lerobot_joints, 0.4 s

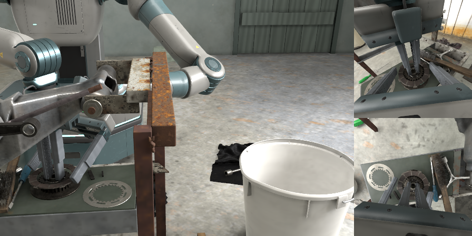R joints 82 -6 -94 51 85 -82 73, 697 103 276, 0 0 -100, -26 -97 0, 16. L joints 39 39 -59 112 -162 47 -138, 694 104 281, 75 -43 -50, -50 -87 0, 113. Torso joints 132. Camera 1438 332 701, -93 6 -38, 6 100 0
{"right_j1.pos": 81.6, "right_j2.pos": -6.0, "right_j3.pos": -93.6, "right_j4.pos": 51.2, "right_j5.pos": 84.9, "right_j6.pos": -82.3, "right_j7.pos": 72.7, "right_grip.pos": 12, "left_j1.pos": 39.3, "left_j2.pos": 39.5, "left_j3.pos": -59.1, "left_j4.pos": 111.8, "left_j5.pos": -162.3, "left_j6.pos": 46.8, "left_j7.pos": -138.5, "left_grip.pos": 89, "t1.pos": 131.8}

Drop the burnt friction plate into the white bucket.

{"right_j1.pos": 81.5, "right_j2.pos": -5.9, "right_j3.pos": -93.7, "right_j4.pos": 51.2, "right_j5.pos": 84.9, "right_j6.pos": -82.3, "right_j7.pos": 72.7, "right_grip.pos": 12, "left_j1.pos": 42.4, "left_j2.pos": 40.4, "left_j3.pos": -58.8, "left_j4.pos": 114.8, "left_j5.pos": -159.1, "left_j6.pos": 50.5, "left_j7.pos": -138.4, "left_grip.pos": 78, "t1.pos": 131.6}
